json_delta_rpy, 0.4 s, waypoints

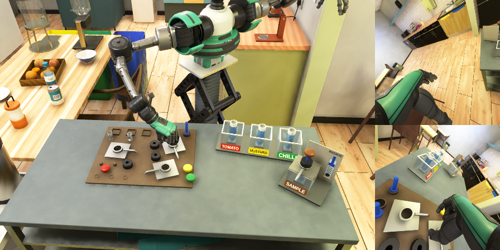R 293 -530 103, 1 0 -100, 78 62 1, 29, tips 15 16 124, 15 77 125, 6 43 74, -10 40 66, -22 39 60. L 381 399 465, 0 0 -100, -100 0 0, 96, tips 15 12 123, 21 -106 124, 4 -106 125, -13 -107 122, -28 -104 102. Base. Camera 1083 -1080 985, -59 49 -64, 65 76 -1

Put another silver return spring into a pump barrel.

{"right": {"position": {"x": -148.6, "y": -55.9, "z": -18.0}, "rotation": {"roll": 0.0, "pitch": 0.3, "yaw": 19.1}, "thumb": {"thumb_x": 0.1, "thumb_y": -0.4, "thumb_z": 0.0}, "middle": {"middle_x": -0.2, "middle_y": 0.4, "middle_z": -0.4}, "ring": {"ring_x": 0.0, "ring_y": 0.0, "ring_z": -0.5}, "little": {"little_x": 0.2, "little_y": 0.0, "little_z": 0.0}}, "left": {"position": {"x": 0.2, "y": 0.2, "z": -0.3}}}
